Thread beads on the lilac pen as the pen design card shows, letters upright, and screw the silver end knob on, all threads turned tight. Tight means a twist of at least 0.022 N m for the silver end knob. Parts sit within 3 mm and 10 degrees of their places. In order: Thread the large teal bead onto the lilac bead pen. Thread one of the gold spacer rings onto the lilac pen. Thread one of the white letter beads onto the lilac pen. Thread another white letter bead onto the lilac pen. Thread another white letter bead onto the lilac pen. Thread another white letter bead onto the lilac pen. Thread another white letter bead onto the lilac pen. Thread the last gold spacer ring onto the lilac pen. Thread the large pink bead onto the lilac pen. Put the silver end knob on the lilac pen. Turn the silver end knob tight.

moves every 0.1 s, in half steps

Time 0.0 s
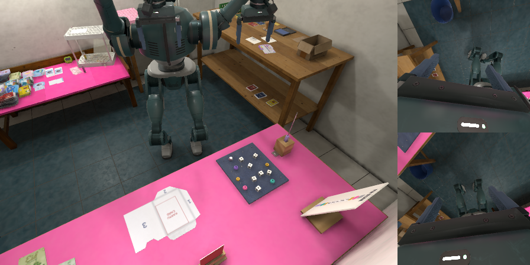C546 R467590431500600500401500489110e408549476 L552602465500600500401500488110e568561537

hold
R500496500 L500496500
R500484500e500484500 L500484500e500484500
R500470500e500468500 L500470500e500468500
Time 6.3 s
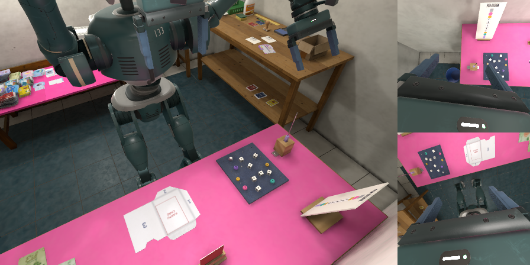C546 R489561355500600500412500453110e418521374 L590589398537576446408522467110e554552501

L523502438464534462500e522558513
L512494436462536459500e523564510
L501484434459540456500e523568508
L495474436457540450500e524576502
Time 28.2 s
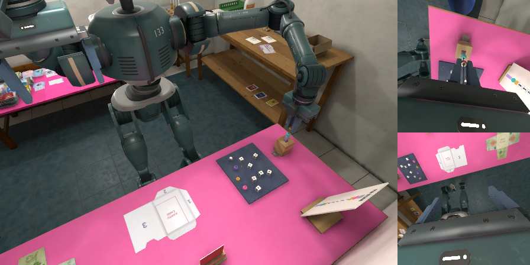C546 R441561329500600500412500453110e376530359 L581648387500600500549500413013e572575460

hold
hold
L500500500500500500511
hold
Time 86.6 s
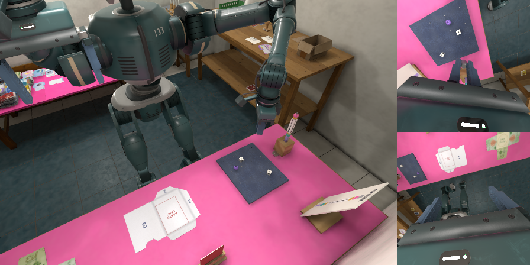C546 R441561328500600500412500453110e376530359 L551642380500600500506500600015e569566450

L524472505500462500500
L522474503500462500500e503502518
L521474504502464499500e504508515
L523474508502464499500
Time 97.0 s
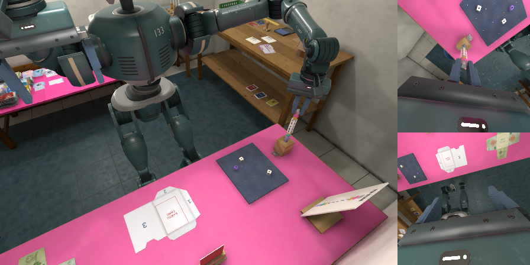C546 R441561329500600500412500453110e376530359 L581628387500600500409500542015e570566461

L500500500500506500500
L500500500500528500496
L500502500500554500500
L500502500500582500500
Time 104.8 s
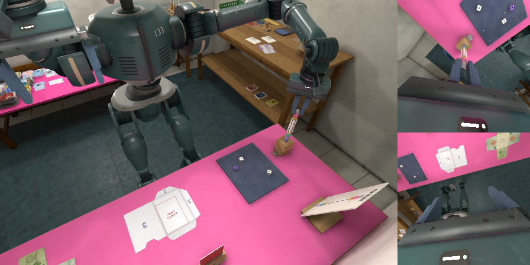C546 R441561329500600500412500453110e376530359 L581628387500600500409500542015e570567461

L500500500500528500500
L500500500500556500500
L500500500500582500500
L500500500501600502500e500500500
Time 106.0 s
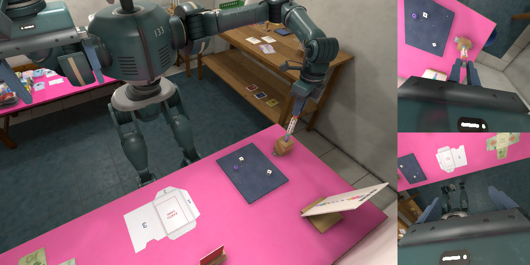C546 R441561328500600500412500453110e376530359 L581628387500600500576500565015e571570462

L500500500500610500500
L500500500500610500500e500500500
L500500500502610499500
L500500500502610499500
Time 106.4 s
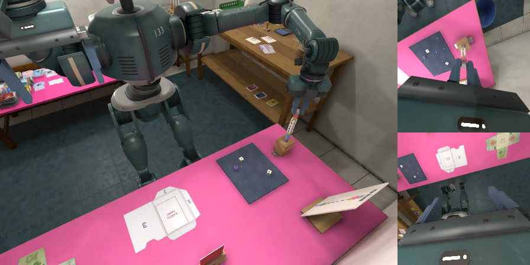C546 R441561329500600500412500453110e376530359 L581628387500600500598500478015e571571462

L500500500500610500500
L500500500500610500500e500500500
L500500500500610500500
L500500500500610500500
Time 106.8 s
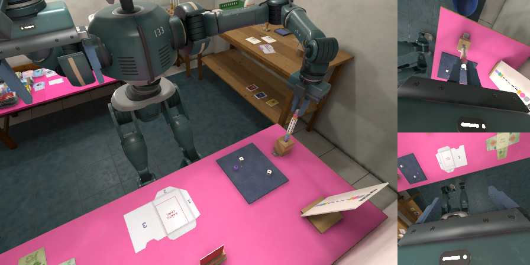C546 R441561328500600500412500453110e376530359 L581628387500600500551500414015e571571462

L500500500501610502500
L500500500501610502500
L500500500500610500500e500500500
L500500500500610500500
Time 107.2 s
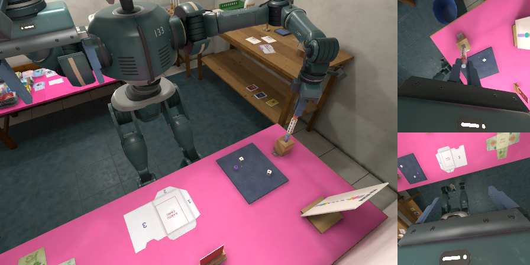C546 R441561328500600500412500453110e376530359 L581628387500600500481500402015e572573462

L500500500500610500500
L500500500500606500500
L500500500500592500500
L500500500500570500500e499494498
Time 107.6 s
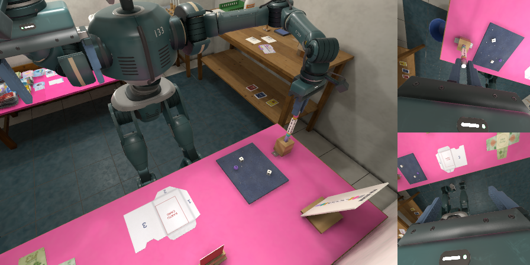C546 R441561329500600500412500453110e376530359 L581628387500600500415500447015e572574462

L500500500500540500500
hold
hold
L500500500500500500510
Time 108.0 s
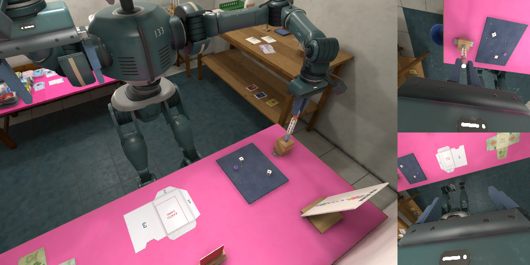C546 R441561329500600500412500453110e376530359 L581628387500600500410500457015e572573462

hold
hold
hold
L500500500500496500500
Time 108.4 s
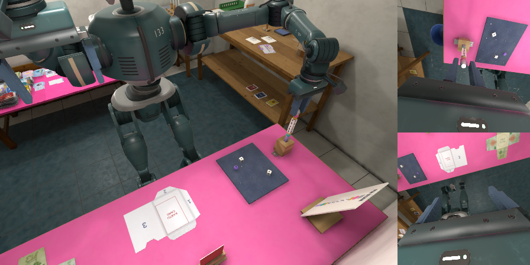C546 R441561329500600500412500453110e376530359 L581628387500600500410500457025e572573462

L500500500500474500500
L500500500500446500500
L500500500500420500500
L500500500500404500500
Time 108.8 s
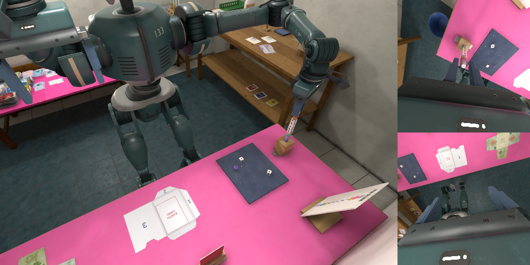C546 R441561329500600500412500453110e376530359 L581628387500600500438500422025e572573462

L500500500500396500500
L500500500500392500500e498492501
L500500500500392500500
L500498500500392500500
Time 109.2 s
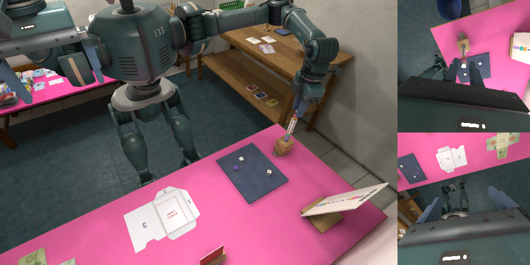C546 R441561329500600500412500453110e376530359 L581628387500600500513500401025e571572462

L500500500500392500500
L500500500500394500500
L500500500500394500500e498492501
L500500500499394498500
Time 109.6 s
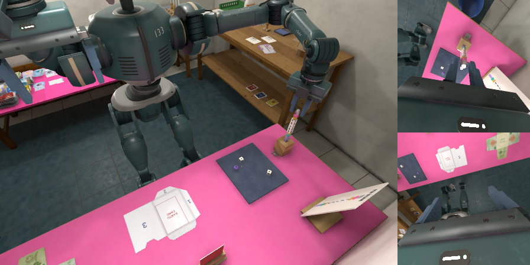C546 R441561329500600500412500453110e376530359 L581628387500600500580500440025e571572462

L500500500499394498500
L500502500500394500500
L500500500500392500500e499494498
L500500500500392500500
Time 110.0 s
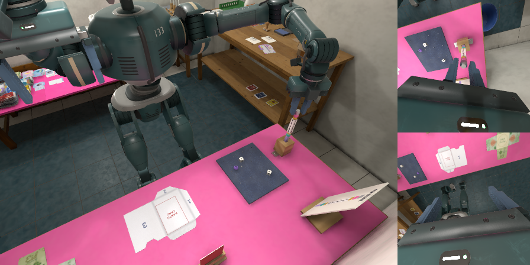C546 R441561328500600500412500453110e376530359 L581628387500600500599500515025e571571462

L500500500500394500500
L500500500500396500500e497490500
L500500500500410500500
L500498500499432498500
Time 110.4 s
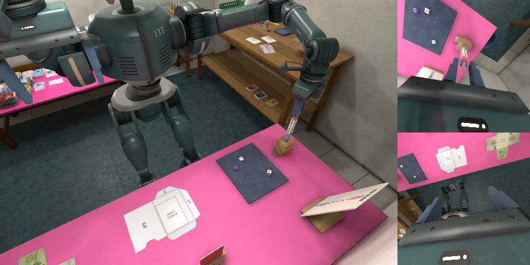C546 R441561328500600500412500453110e376530359 L581629387500600500570500571025e571569461

L500500500500462500500
L500500500500486500500
hold
hold
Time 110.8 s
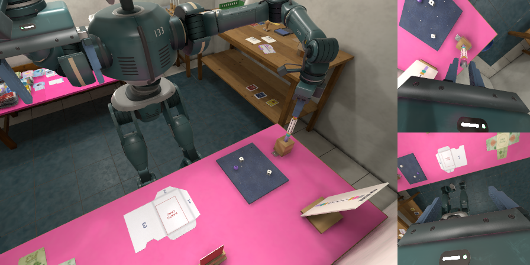C546 R441561328500600500412500453110e376530359 L581628387500600500557500582025e571569461

L501500502500500500496
hold
L500500500500500500496
hold
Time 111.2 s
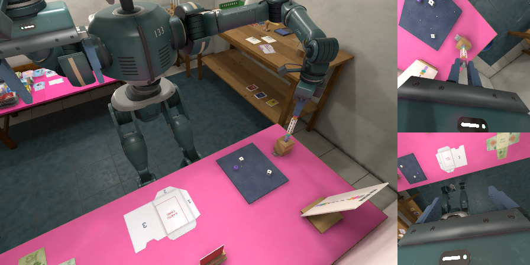C546 R441561329500600500412500453110e376530359 L581629387500600500556500583018e571569462

L500500500500500500496
L500500500
L500500500500500500496
hold
L500500500500506500500
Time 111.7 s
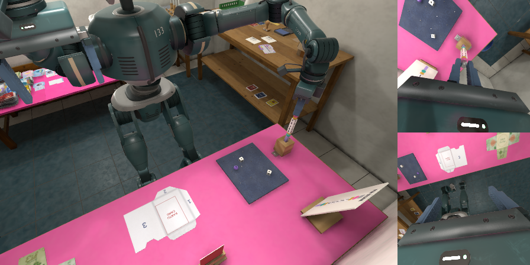C546 R441561329500600500412500453110e376530359 L581628387500600500556500583015e571569462

L500500500500528500500
L500500500500554500500
L500500500500578500500
L500500500500596500500
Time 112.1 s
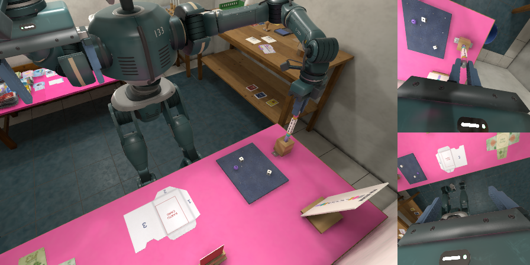C546 R441561329500600500412500453110e376530359 L581628387500600500587500549015e571570462

L500500500500606500500e500500500
L500500500500606500500
L500500500500606500500
L500500500503608500500
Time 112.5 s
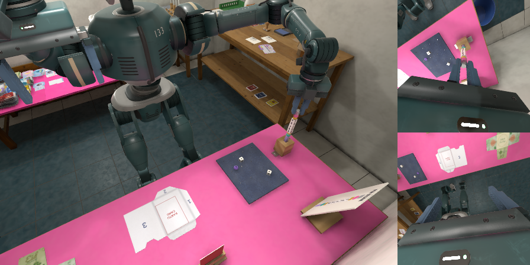C546 R441561328500600500412500453110e376530359 L581628387500600500596500472015e571571462

L500500500503608500500e500500497
L500500500500608500500
L500500500500606500500
L500500500500606500500
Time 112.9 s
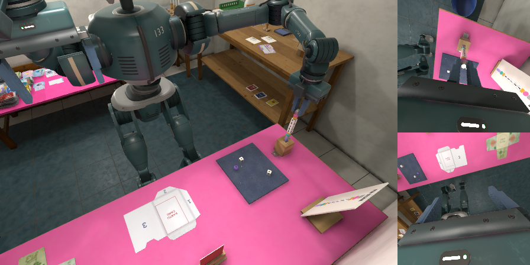C546 R441561329500600500412500453110e376530359 L581629387500600500547500412015e571572462

L500500500501608502500e500502500
L498500501501608502500
L500500500500606500500
L500500500500606500500
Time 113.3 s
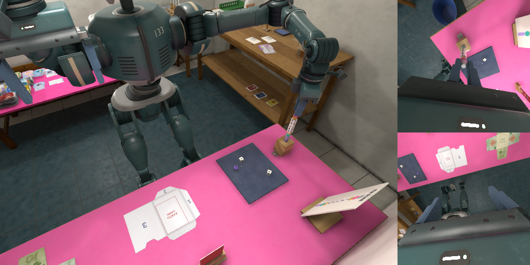C546 R441561328500600500412500453110e376530359 L581628387500600500470500405015e572573462

L500500500500608500500e500500500
L500500500500604500500
L500500500500590500500
L500500500502568499500
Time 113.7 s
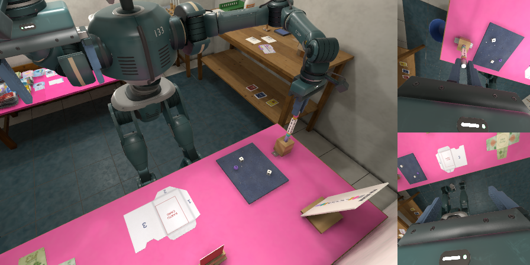C546 R441561329500600500412500453110e376530359 L581628387500600500415500447015e572574462

L500500500502538499500
L500500500500514500500
hold
hold
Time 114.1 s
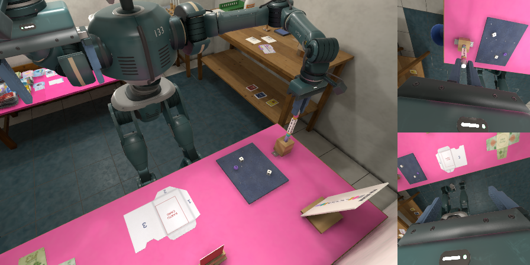C546 R441561329500600500412500453110e376530359 L581628387500600500410500457015e572574462

L500500500500520500500
L500500500500536500500
L500500500500526500500
L500500500500510500500
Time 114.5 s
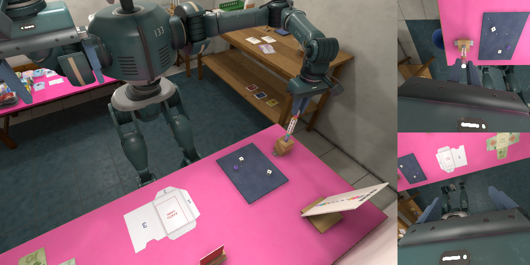C546 R441561329500600500412500453110e376530359 L581628387500600500404500473015e572574462

hold
hold
L500500500500500500530
hold
hold
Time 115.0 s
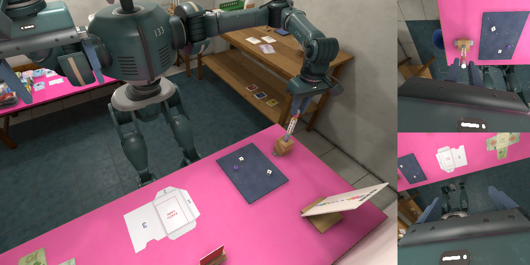C546 R441561329500600500412500453110e376530359 L581628387500600500404500473022e572574462

hold
hold
hold
L498490501
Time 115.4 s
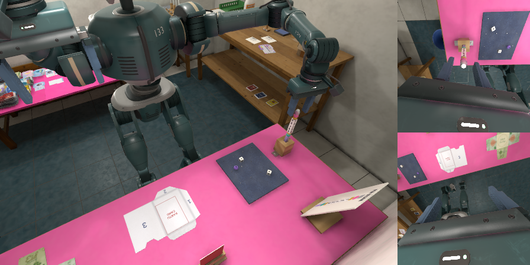C546 R441561329500600500412500453110e376530359 L581628387500600500404500474045e572574462

L498474501e497484500
L496456505
L492444513
L484442529
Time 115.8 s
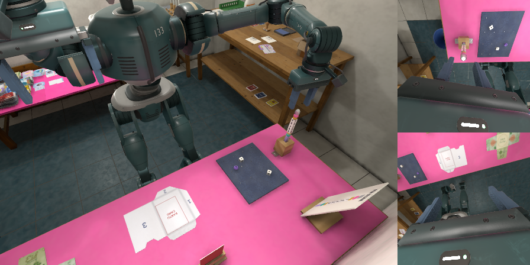C546 R441561328500600500412500453110e376530359 L580620389500600500404500474045e571571463

L475448546
L469454556
L469460556
L472468546
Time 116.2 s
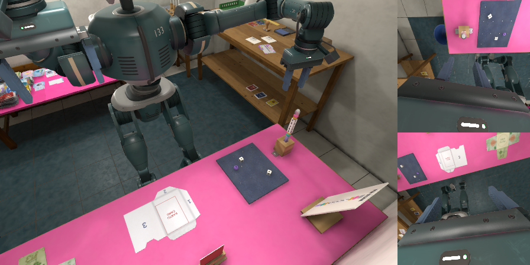C546 R441561329500600500412500453110e376530359 L574610400500600499404500474045e571571473

L479474536501500502500
L488484521
hold
hold
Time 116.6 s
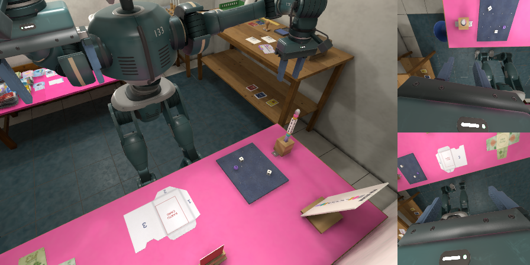C546 R441561329500600500412500453110e376530359 L571606405500600500404500473045e570572477

L500500500
hold
hold
hold
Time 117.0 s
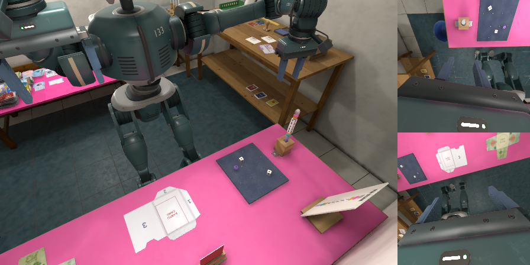C546 R441561329500600500412500453110e376530359 L571606405500600500404500474045e570572477

hold
hold
hold
hold
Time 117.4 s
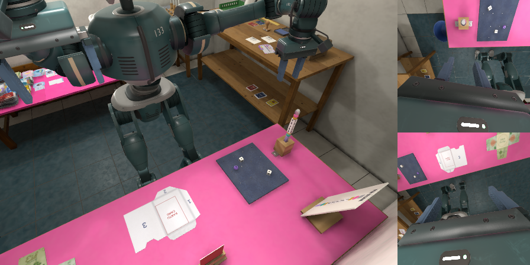C546 R441561329500600500412500453110e376530359 L571606405500600500404500474045e570572477

done
